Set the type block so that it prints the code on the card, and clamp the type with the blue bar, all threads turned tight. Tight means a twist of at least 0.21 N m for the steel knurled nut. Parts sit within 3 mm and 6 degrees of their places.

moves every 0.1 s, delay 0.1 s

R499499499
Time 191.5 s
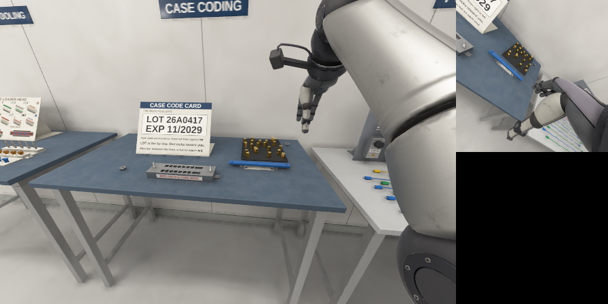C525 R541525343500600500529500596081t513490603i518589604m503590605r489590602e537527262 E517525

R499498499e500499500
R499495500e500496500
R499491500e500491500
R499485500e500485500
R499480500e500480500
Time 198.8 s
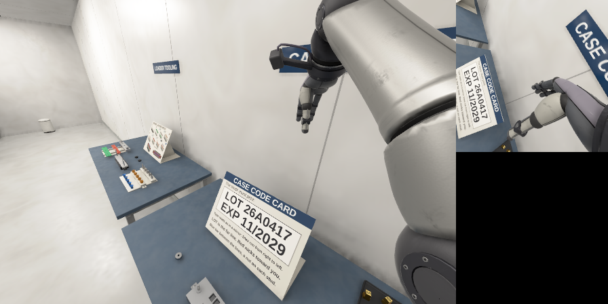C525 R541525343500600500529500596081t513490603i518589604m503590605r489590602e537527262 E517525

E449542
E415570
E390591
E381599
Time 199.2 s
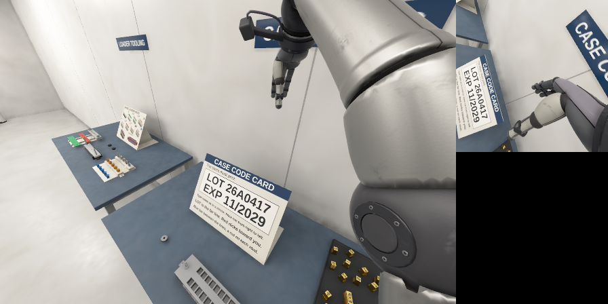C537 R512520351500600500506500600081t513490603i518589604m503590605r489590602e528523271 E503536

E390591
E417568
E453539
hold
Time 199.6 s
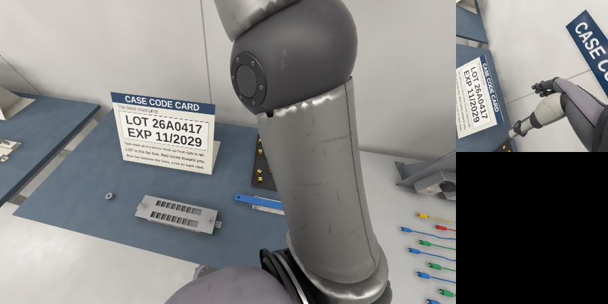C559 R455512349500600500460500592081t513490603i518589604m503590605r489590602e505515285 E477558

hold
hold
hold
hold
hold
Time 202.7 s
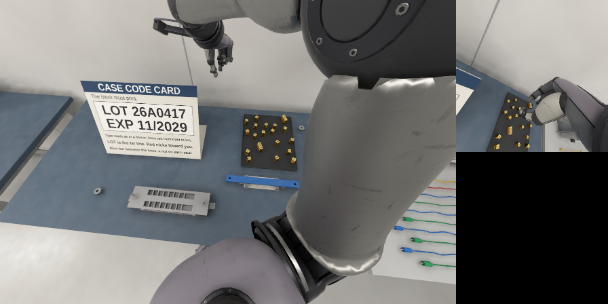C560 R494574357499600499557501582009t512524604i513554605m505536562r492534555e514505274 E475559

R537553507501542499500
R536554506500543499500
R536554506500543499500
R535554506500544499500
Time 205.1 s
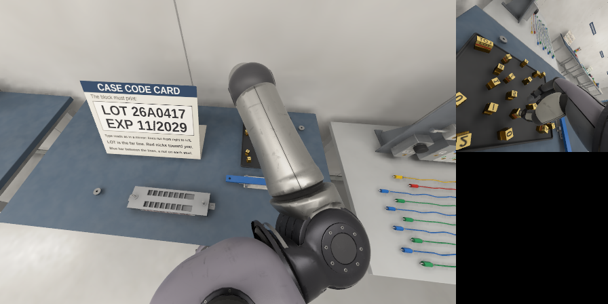C560 R531642364500600500580500440010t513523605i513556605m505537562r492534555e509554318 E475559

R499498498
hold
hold
R495506494
R492513490
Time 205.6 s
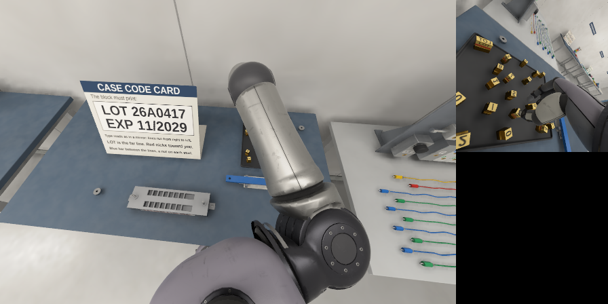C560 R530643364500600500580500440010t513523605i513556605m505537562r492534555e509553318 E475559

R493516491
R496514495
R499511498
R499508499
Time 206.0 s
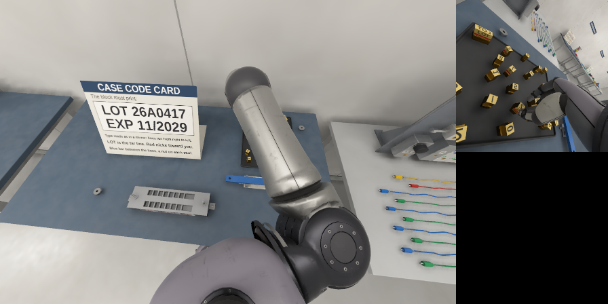C560 R529649362500600500580500440010t513523605i513556605m505537562r492534555e507556318 E475559

Re508501503
R499501498e512497503
Rt500506500i500497500e513495503
hold
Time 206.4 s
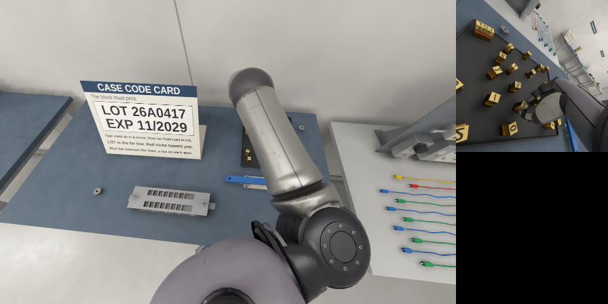C560 R528650362500600500580500440007t513526605i513555605m505536562r492534555e510556319 E475559

R500500499i500496500
Rt500505500i500496500
Rt500500499i500496500
Rt500499500i500496500
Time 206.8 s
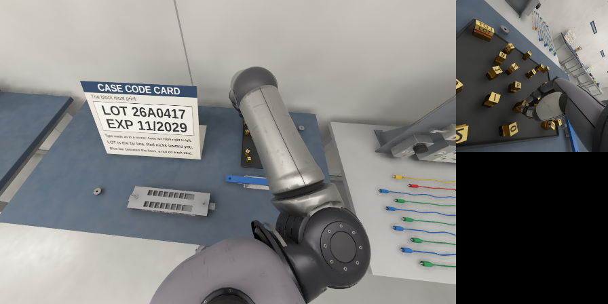C560 R529650362500600500580500440002t513529605i513551605m505536562r492534555e511557319 E475559

R499497499t500504499i500498499
R499491499t501509498i501496498m500500498r500500498
R498483498501499500500m500500497
R494475494501495500500i500497499r500500498
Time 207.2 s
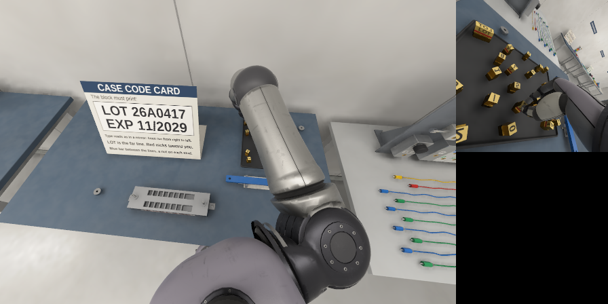C560 R528647362500600500581500441000t513535603i514547604m505537560r492534553e511554318 E475559

R487471487500490500500m500500497r500500498
R476473477500481500500t499498502i499502502m500500503r500500502
R466479468500473500500t499499502i500501502m500500503
R459485460500467499500t499501501i500499501e466463463
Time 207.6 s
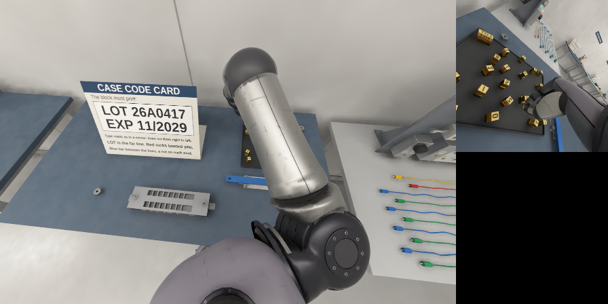C560 R521639355499600501591501458000t513534604i513548605m505536561r492534554e504542311 E475559

R455488457500464499500t500503500i501495500e467467459
R457491458500465500500i500495500e474471461
R471494471499476500500i500497500e485481474
R486497485t501507498i501494498m500500499r500500499
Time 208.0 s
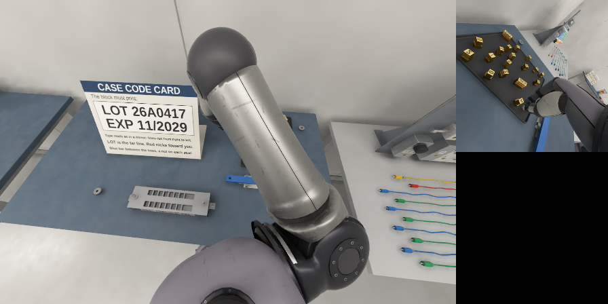C560 R507635342500600500600500499000t512535605i514545606m505537562r492534555e495531299 E475559

Rt501506498m500500497r500500497
hold
R500499500500500500500
Rt500502499i500497499
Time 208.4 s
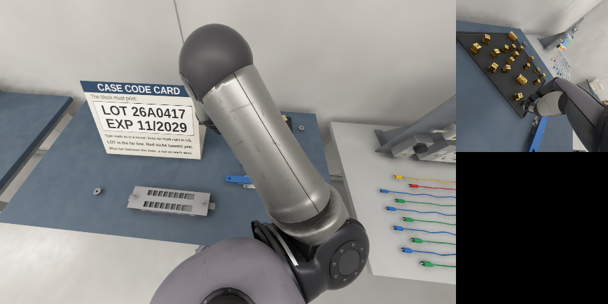C560 R506635341500600500600500500000t513536605i514545606m505537559r492534552e494531298 E475559

Rt500494500i499504500m500500501r500500502
Rt500488500i499510500m500500503r500500503
Rt500488500i499510500
Ri499508500
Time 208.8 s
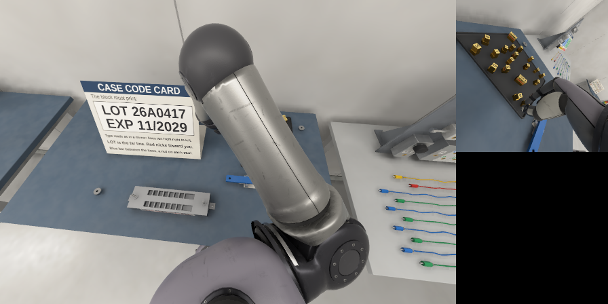C560 R506635341500600500600500500005t513527605i513552606m505537562r492534555e494531298 E475559

hold
hold
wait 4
R500498499
R504497503500504500500
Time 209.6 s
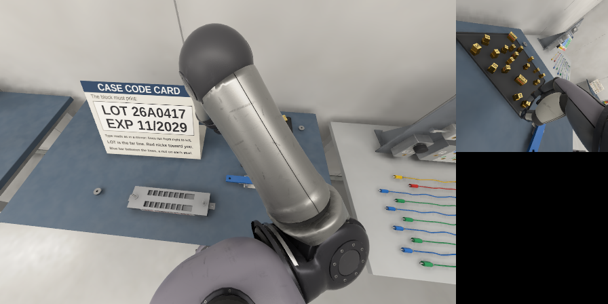C560 R506635341500600500600500500011t512523605i513555606m505537562r492534555e494531298 E475559

R511497509500509500500
R520500519500516500500
R527503527500522500500
R534508532500527500500
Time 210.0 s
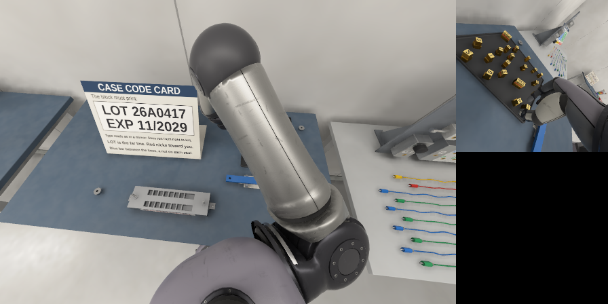C560 R513635348500600500598500479011t512523605i513555606m505537562r492534555e499533303 E475559

R538512535500530500500
R537516533500529500500e531537534
R532518529500525500500e529538529
R523519521501519500500e522534521
